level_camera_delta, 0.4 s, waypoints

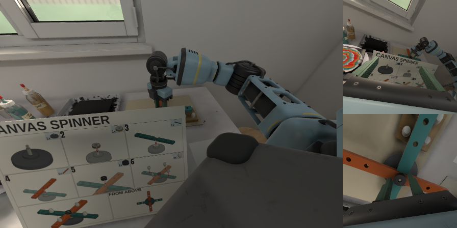R -50 351 422, 0 100 0, 70 0 -71, 42. L -292 80 42, 13 39 91, 98 -21 -4, 110. Base. Head -43 43. Camera 431, 0 68 74, 100 0 0

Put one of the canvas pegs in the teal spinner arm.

R503484502500453500500 B500500500
